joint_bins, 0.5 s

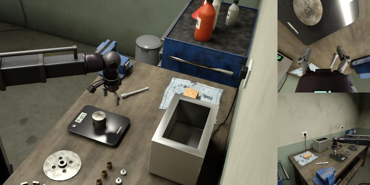R joints -82 117 121 0 -90 -26, 145 711 970, 0 -1 -100, -95 -31 0, 67. Torso joints 665. Camera 1058 395 1807, -70 34 -63, 39 92 6

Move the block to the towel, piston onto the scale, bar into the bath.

108 165 165 129 129 172 153 127
